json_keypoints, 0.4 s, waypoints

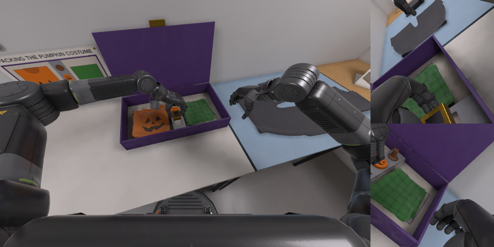R 437 -224 990, 0 0 -100, 94 34 0, 68, tips 15 6 124, 21 88 125, 4 88 126, -13 89 122, -28 91 109. L 483 42 907, 0 0 -100, -28 96 0, 34, tips 15 -22 124, 23 -71 125, 6 -71 125, -10 -43 56, -22 -42 51. Base. Head 0 52. Camera 86 -1 1375, 58 0 -81, 0 -100 0
{"right": {"points": [437.5, -223.4, 1109.9, 395.8, -238.5, 990.1, 478.2, -208.9, 989.7], "thumb": [14.9, 5.5, 124.2], "index": [20.9, 88.2, 125.1], "middle": [3.7, 88.2, 125.6], "ring": [-12.9, 88.6, 122.0], "little": [-27.6, 90.9, 108.6]}, "left": {"points": [483.4, 42.2, 1027.0, 475.3, 68.1, 907.1, 490.4, 16.2, 907.0], "thumb": [15.4, -21.9, 124.2], "index": [23.4, -70.8, 125.1], "middle": [6.5, -71.0, 125.3], "ring": [-10.0, -43.4, 55.7], "little": [-21.8, -41.7, 51.3]}, "base": [0.0, 0.0, 0.000], "head": [-0.001, 0.906]}

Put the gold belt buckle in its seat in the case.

{"right": {"points": [437.8, -223.2, 1109.8, 396.0, -238.3, 990.0, 478.4, -208.7, 989.6], "thumb": [15.0, 5.7, 124.8], "index": [20.8, 88.4, 125.1], "ring": [-12.8, 88.0, 122.0], "little": [-27.5, 90.9, 108.7]}, "left": {"points": [495.0, 36.5, 985.7, 490.1, 55.2, 865.7, 500.5, 17.3, 865.8], "thumb": [16.1, -30.2, 122.9], "index": [22.8, -66.8, 124.6], "middle": [6.3, -67.7, 124.7], "ring": [-10.3, -42.9, 55.8], "little": [-21.3, -41.2, 51.7]}, "base": [0.1, 0.1, -0.001], "head": [0.001, 0.906]}
